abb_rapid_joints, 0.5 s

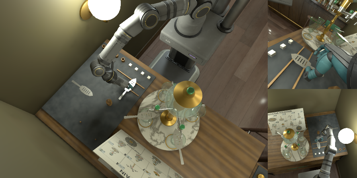R joints 32 75 22 52 8 83 -108, 490 -89 69, -29 0 -96, 0 100 0, 31, tips 13 10 91, 13 69 91, 5 37 62. Torso joints 585. Base. Camera 770 177 1044, -27 -21 -94, -61 80 0
MoveAbsJ [31.8,74.5,21.8,51.8,8.1,83.4,-107.7], vmax, fine, tool0;
g_MoveTo 30.7;
Set_thumb [12.9,9.7,90.8];
Set_index [12.7,69.4,91.1];
Set_middle [5.0,36.6,62.2];
Set_torso [585.3];
Set_base [0.0,0.0,0.0];

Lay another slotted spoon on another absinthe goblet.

MoveAbsJ [31.8,76.6,21.5,54.8,7.6,78.8,-109.5], vmax, fine, tool0;
g_MoveTo 30.8;
Set_thumb [12.3,9.2,90.6];
Set_index [12.4,69.5,91.1];
Set_middle [5.1,36.6,62.0];
Set_base [0.1,0.1,0.0];
